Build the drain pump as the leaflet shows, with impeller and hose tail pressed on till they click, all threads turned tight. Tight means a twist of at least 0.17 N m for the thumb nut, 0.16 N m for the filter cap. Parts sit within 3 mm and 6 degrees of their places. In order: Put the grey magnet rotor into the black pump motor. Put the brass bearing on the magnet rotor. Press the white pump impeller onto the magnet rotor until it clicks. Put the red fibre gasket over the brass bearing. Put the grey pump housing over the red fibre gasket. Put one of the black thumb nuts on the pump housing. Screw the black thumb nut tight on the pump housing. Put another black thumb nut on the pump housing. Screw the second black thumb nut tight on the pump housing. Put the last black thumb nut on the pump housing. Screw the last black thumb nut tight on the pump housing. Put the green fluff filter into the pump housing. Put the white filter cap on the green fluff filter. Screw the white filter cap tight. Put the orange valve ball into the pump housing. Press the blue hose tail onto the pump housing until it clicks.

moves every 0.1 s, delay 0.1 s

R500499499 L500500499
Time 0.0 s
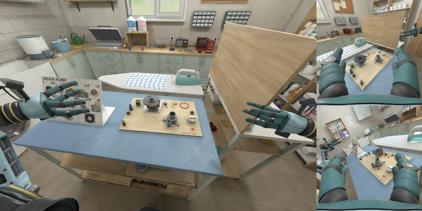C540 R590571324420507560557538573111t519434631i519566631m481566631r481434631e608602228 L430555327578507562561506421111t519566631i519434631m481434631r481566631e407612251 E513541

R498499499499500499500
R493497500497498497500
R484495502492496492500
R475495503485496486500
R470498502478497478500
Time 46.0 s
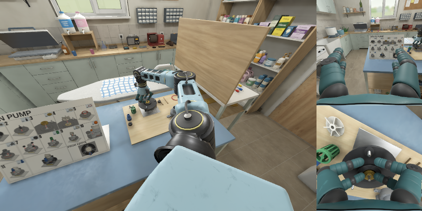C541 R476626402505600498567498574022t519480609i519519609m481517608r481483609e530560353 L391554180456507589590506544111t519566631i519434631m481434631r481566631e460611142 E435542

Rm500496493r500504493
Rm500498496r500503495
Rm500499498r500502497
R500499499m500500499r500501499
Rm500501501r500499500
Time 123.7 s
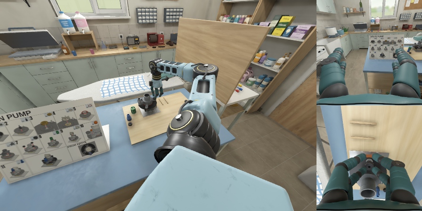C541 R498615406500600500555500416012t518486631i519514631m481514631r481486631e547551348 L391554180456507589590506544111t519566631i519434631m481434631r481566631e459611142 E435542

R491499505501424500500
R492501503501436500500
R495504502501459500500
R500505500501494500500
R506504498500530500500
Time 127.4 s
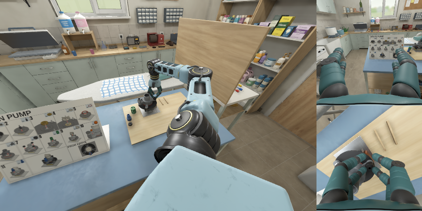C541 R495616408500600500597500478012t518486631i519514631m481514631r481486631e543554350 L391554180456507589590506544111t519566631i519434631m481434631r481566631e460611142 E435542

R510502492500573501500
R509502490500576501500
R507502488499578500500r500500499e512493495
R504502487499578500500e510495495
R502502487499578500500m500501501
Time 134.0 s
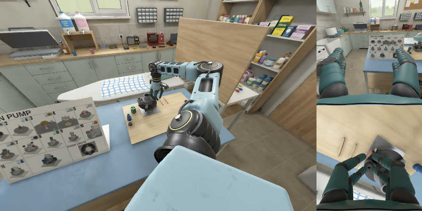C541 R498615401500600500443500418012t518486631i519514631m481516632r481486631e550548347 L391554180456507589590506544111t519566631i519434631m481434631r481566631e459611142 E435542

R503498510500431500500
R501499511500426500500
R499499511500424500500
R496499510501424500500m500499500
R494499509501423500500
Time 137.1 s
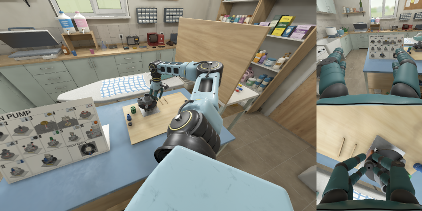C541 R498615401500600500442500418012t518486631i519514631m481516631r481485632e550547347 L391554180456507589590506544111t519566631i519434631m481434631r481566631e459611142 E435542

R503499510500427500500r500501499
R500499511500424500500
R498499510501424500500
R495499509501424500500
R493499508501424500500
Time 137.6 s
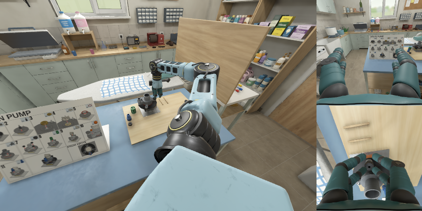C541 R498615405500600500536500407012t518486631i519514631m481514631r481486631e548550348 L391554180456507589590506544111t519566631i519434631m481434631r481566631e459611142 E435542

R491499506501424500500
R490500505501428500500
R493503502501448500500
R497505501500475500500
R503505499500513500500
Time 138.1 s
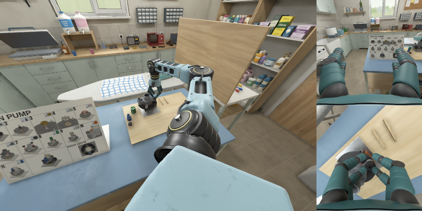C541 R495615408500600500598500481012t518486631i519514631m481514631r481486631e544554350 L391554180456507589590506544111t519566631i519434631m481434631r481566631e459611142 E435542

R508503497500544500500
R510502494500564500500m500501500
R510502492500573500500
R509502490500576500500m500502501
R507502488500578500500e513492495
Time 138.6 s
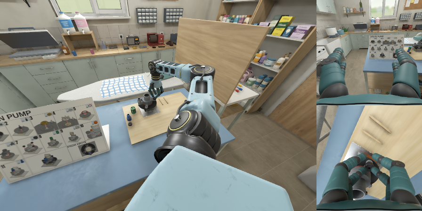C541 R497616408500600500577501436012t518486631i519514631m481513630r481486631e546552349 L390554180456507589590506544111t519566631i519434631m481434631r481566631e459611142 E435542

R504502487500578500500m500503502r500500501
R502502486500578500500
R499502487499577500500
R497501488499573500500m500504502
R497499491499553500500
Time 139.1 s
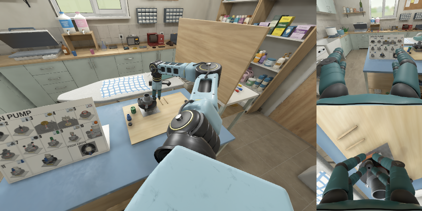C541 R498616403500600501479501402012t518486631i519514631m481512631r481486631e550549347 L390554180456507589590506544111t519566631i519434631m481434631r481566631e459611142 E435542

R498496495499527500500
R502496501499489500500m500503501
R504496505500457500500m500500499
R504498509500436500500m500499499
R502499510500427500500m500498499
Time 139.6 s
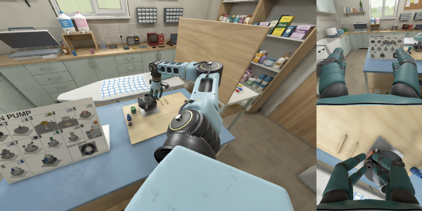C541 R498615402500600500455500411012t518486631i519514631m481516632r481486632e550548347 L391554180456507589590506544111t519566631i519434631m481434631r481566631e459611142 E435542

R500499511500425500500
R498499510501424500500
R495499509501424500500
R493499508501424500500
R491499506501424500500
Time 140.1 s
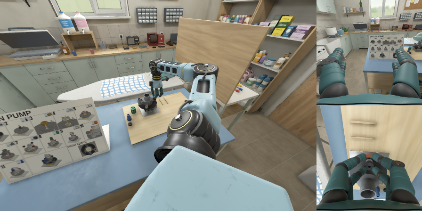C541 R498615406500600500555500416012t518486631i519514631m481514631r481486632e547551348 L391554180456507589590506544111t519566631i519434631m481434631r481566631e459611142 E435542

R491500505501427500500
R493503503501447500500
R497505501501475500500
R503505499501513500500
R508503496500544500500
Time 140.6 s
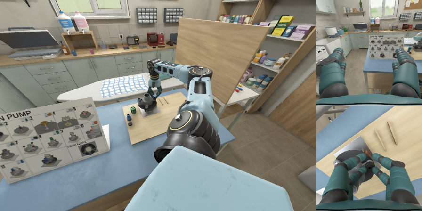C541 R494616409500600500599500487012t518486631i519514631m481514631r481486632e543554350 L391554180456507589590506544111t519566631i519434631m481434631r481566631e460611142 E435542

R510502494500565500500r500500499
R510502492500574500500
R509502490500576500500
R507502488500577500500e511492496
R504502487500577500500e510493495
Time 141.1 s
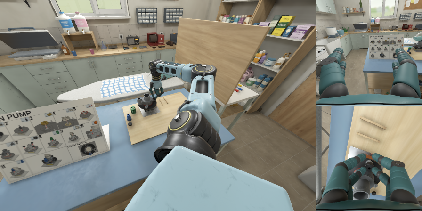C541 R498616407500600501561501421012t518486631i519514631m481513630r481485631e546551349 L390554180456507589590506544111t519566631i519434631m481434631r481566631e459611142 E435542

R502502486500578500500m500502501r500501500e509495496
R499502487500578500500
R497502488499574501500
R497502491499553501500m500503502r500502500
R498502494499530500500
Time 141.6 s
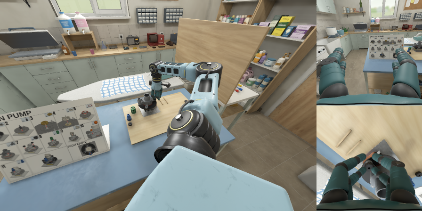C541 R498616402500600501459501409012t518486631i519514631m481513630r481485631e550548347 L390554180456507589590506544111t519566631i519434631m481434631r481566631e459611142 E435542

hold
Rm500504502
R500502499
hold
R500500499
R500497499m500505501
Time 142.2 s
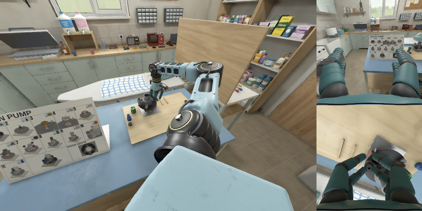C541 R498616401500600501437500422012t518486631i519514631m481513631r481486631e550548347 L391554180456507589590506544111t519566631i519434631m481434631r481566631e459611142 E435542

R501496501500488500500
R503496505500465500500m500504501
R504497508500443500500m500499500r500499500
R503498510500430500500m500497499
R501499510500425500500
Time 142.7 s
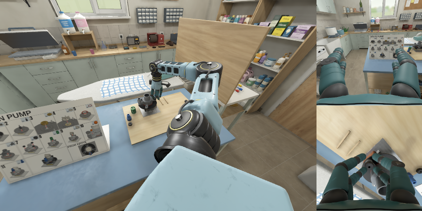C541 R498615403500600500473500404012t518486631i519514631m481517632r481487631e550548347 L391554180456507589590506544111t519566631i519434631m481434631r481566631e459611142 E435542

R499499511501424500500
R496499510501424500500
R494499509501424500500
R492499507501424499500
R491499505501424500500
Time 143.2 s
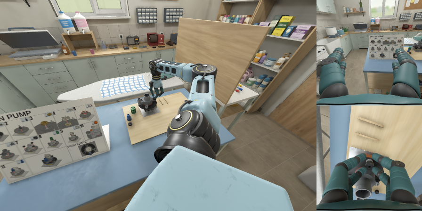C541 R497615407500600500572500430012t518486631i519514631m481514631r481486631e547551348 L391554180456507589590506544111t519566631i519434631m481434631r481566631e459611142 E435542

R492501503501437500500
R495504502500459500500
R500506500500494500500
R506504498500530500500
R509502495501556500500
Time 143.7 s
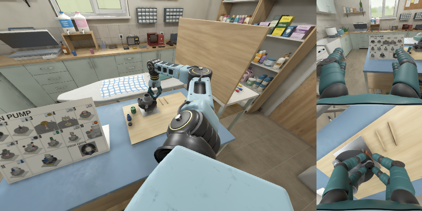C541 R495616409500600500599500484012t518486631i519514631m481514631r481486631e543554350 L391554180456507589590506544111t519566631i519434631m481434631r481566631e460611142 E435542

R510502493501570500500
R509502491500575500500
R508502489500577501500
R505502488500577501500m500501501e512492495
R503502487500578500500
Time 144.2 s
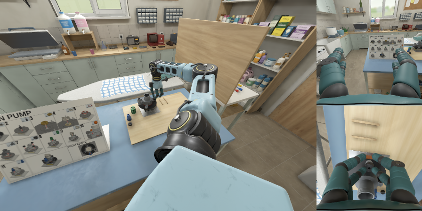C541 R498616406499600501542501409012t518486631i519514631m481513630r481486631e547550349 L390554180456507589590506544111t519566631i519434631m481434631r481566631e459611142 E435542

R500501487499578500500
R498502487499578500500m500502501r500501500
R497500489499564500500
R498496493499541500500m500502501
R500495498499507500500
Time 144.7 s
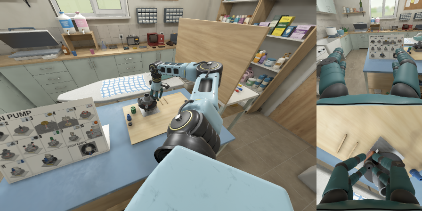C541 R498616401500600501446501416012t518486631i519514631m481514631r481486631e550548347 L391555180456507589590506544111t519566631i519434631m481434631r481566631e459611142 E435542

R502495503500472500500
R504497507500445500500m500499500
R503498510500431500500
R501499511500425500500
R499499511501424500500
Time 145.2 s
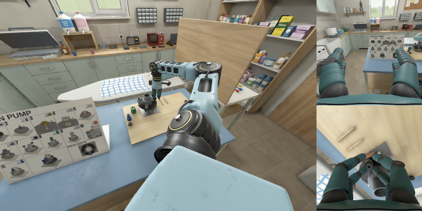C541 R498615404500600500493500400012t518486631i519514631m481514632r481486631e550548347 L391554180456507589590506544111t519566631i519434631m481434631r481566631e459611142 E435542

R496499510501424500500
R494500509501424500500
R492499507501424500500
R491499505501423500500
R491501503501436500500
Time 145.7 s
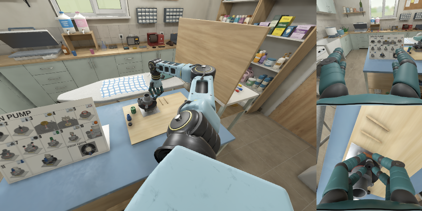C541 R496615408500600500585500447012t518486631i519514631m481514631r481486631e546552349 L391554180456507589590506544111t519566631i519434631m481434631r481566631e459611142 E435542

R495504502501459500500
R500506500500494500500
R506504498500530500500
R509503496500556500500
R510502493500570500500m500501500
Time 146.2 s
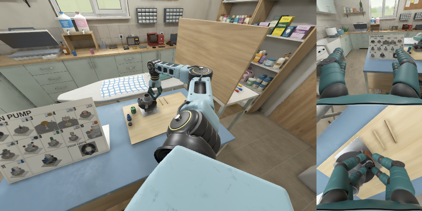C541 R495616409500600500596500470012t518486631i519514631m481513631r481486631e544554350 L391555180456507589590506544111t519566631i519434631m481434631r481566631e459612142 E435542

R509502491500576500500
R508502489500577500500e513491495
R506502487500578500500m500502501
R503502486500578500500r500499500
R501502486499578500500
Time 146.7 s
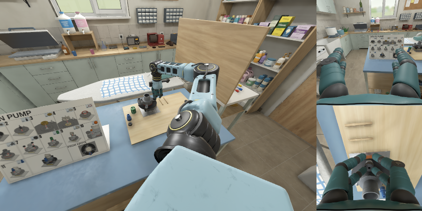C541 R498616405499600501522501402012t518486631i519514631m481513630r481486631e548550348 L391554180456507589590506544111t519566631i519434631m481434631r481566631e459611142 E435542

R498502487499578500500m500503501
R498501489499564500500
R499501493499541500500m500502501r500500501
R500502496499520500500
Rm500499500
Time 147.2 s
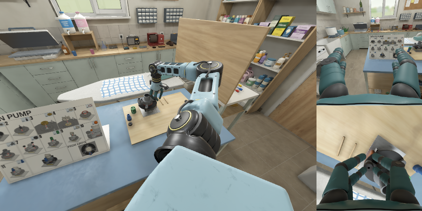C541 R498616401499600501440500420012t518486631i519514631m481516631r481487630e550547347 L391554180456507589590506544111t519566631i519434631m481434631r481566631e460611142 E435542

hold
Rm500498499r500498501
R502501498t500501500m500497499r500499501
R501499498t500505498i500494498m500492497r500506498
R502496499500497499500t500510496i500486494m500485494r500513494
R503495503500477499500t500513494i500479490m500480490r500520490
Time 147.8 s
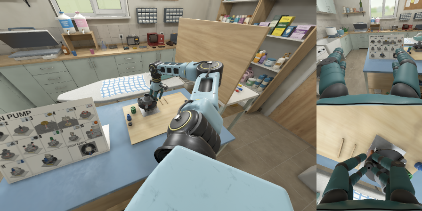C541 R498616401500600501437500422007t518488630i519512630m481511630r481487631e550547347 L391554180456507589590506544111t519566631i519434631m481434631r481566631e460611142 E435542

R504495506500453500500t500509496i500485493m500483492r500519491
R504496509500435500500t500494503i500507504m500502501r500500501
R502496510500427500500i500509504r500499501
R500497510501425500500m500502501
R497499510501424500500m500502501
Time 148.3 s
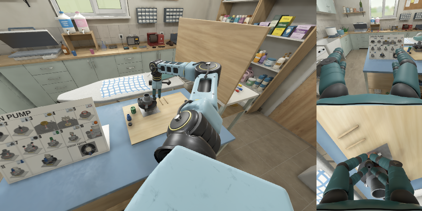C541 R498615404500600500504500400005t518488631i519510630m481511631r481489631e549548347 L391554180456507589590506544111t519566631i519434631m481434631r481566631e459611142 E435542

R495500510500424500500i500501500r500499500
R493500509500424500500
R491499506501424500500
R490500504501427500500
R493502502501447500500
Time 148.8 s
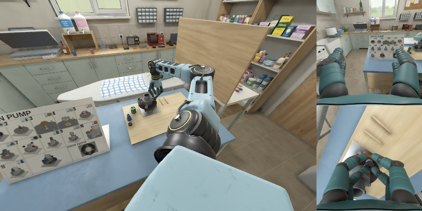C541 R496615408500600500590500456009t518487631i519512631m481513631r481487631e545552349 L391554180456507589590506544111t519566631i519434631m481434631r481566631e459611142 E435542

R497505500500475500500
R503505499501513500500
R508503497501544500500
R510503494500565500500
R511503492500574501500
